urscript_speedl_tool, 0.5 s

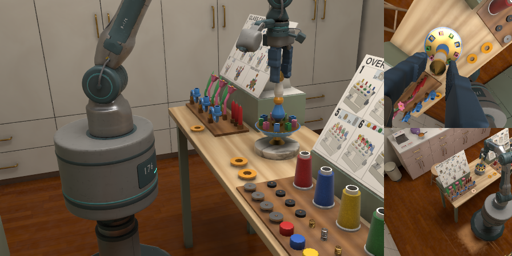R 249 314 1218, -1 100 1, -74 0 -68, 40. Base. Camera 1330, -2 36 93, 100 5 0

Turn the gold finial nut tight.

speedl(in_tool([0.010, -0.008, 0.000, 0.00, -0.01, -0.69]), a=5)
rq_move(254)
set_base([0.000, 0.000, 0.000])
